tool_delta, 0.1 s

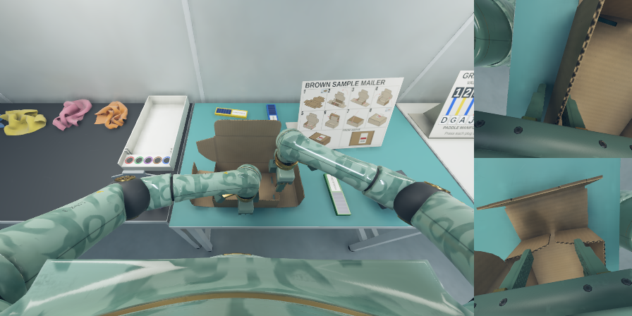R 151 582 311, 0 100 2, -1 2 -100, 67. L 27 652 236, 0 100 1, -2 -1 100, 24. Base. Head 0 55. Camera 667, 0 82 57, 100 0 0

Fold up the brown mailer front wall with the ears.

R500500508499500500501 L501500502501500500501 B500500500 E500500
